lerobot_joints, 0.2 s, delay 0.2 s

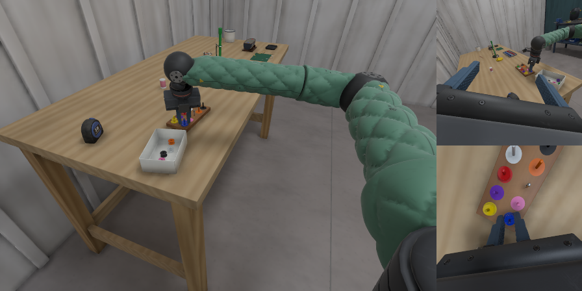R joints 83 52 -80 109 -107 91 72, 796 -265 34, 25 -7 -97, -27 -96 0, 19. L joints 50 33 -15 103 -74 66 -55, 818 184 309, 24 -97 -7, -90 -19 -40, 110. Torso joints 534. Camera 139 -42 456, 69 -38 -62, -48 -88 0
{"right_j1.pos": 83.3, "right_j2.pos": 51.9, "right_j3.pos": -80.4, "right_j4.pos": 109.2, "right_j5.pos": -107.4, "right_j6.pos": 90.7, "right_j7.pos": 71.7, "right_grip.pos": 18, "left_j1.pos": 50.1, "left_j2.pos": 33.2, "left_j3.pos": -14.7, "left_j4.pos": 102.7, "left_j5.pos": -73.7, "left_j6.pos": 66.3, "left_j7.pos": -55.0, "left_grip.pos": 100, "t1.pos": 534.2}

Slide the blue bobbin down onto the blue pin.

{"right_j1.pos": 83.3, "right_j2.pos": 51.9, "right_j3.pos": -80.4, "right_j4.pos": 109.2, "right_j5.pos": -107.3, "right_j6.pos": 90.8, "right_j7.pos": 71.7, "right_grip.pos": 28, "left_j1.pos": 50.1, "left_j2.pos": 33.2, "left_j3.pos": -14.7, "left_j4.pos": 102.7, "left_j5.pos": -73.7, "left_j6.pos": 66.3, "left_j7.pos": -55.0, "left_grip.pos": 100, "t1.pos": 534.2}
